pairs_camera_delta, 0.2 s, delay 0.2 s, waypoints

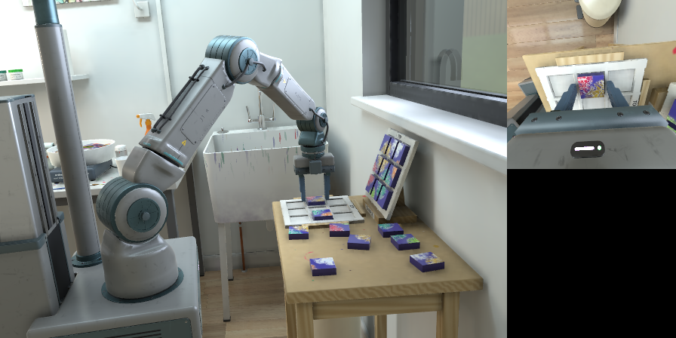R 179 78 1279, 8 97 24, 100 -8 -1, 57. Camera 434, -8 -97 -25

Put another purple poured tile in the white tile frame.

position x=-14 y=-11 z=-40 rotation rx=+0.2 ry=-0.5 rz=+0.0 grip=+7
